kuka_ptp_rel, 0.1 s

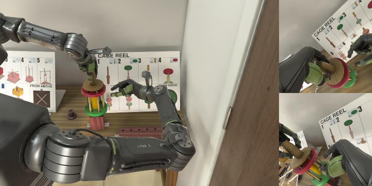R joints 58 44 -64 79 137 -48 1, 526 -82 198, -41 85 -34, 90 43 -1, 13, tips 15 28 124, 15 68 126, 6 44 74, -10 40 66, -22 39 60. L joints 112 11 -100 99 75 -92 106, 489 -5 271, 0 0 -100, -94 -35 0, 22, tips 16 -29 124, 24 -66 125, 6 -65 125, -10 -40 64, -21 -40 57. Torso joints 370. Base. Camera -232 -503 836, 74 29 -60, 38 -93 1

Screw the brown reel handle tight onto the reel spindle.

R: PTP_REL {A1 -0.05, A2 0.03, A3 0.06, A4 -0.05, A5 0.07, A6 -0.08, A7 -0.09}
R: GRIP(12.9)
L: PTP_REL {A1 -1.37, A2 3.77, A3 1.27, A4 1.80, A5 -0.69, A6 6.60, A7 -11.98}
L: GRIP(6.9)
L: SET_thumb({thumb_x -0.1, thumb_y 1.2, thumb_z 1.1})
L: SET_index({index_x -0.5, index_y 1.3, index_z 0.6})
L: SET_middle({middle_x 0.3, middle_y 1.1, middle_z 0.2})
L: SET_ring({ring_x 0.0, ring_y 0.0, ring_z -1.1})
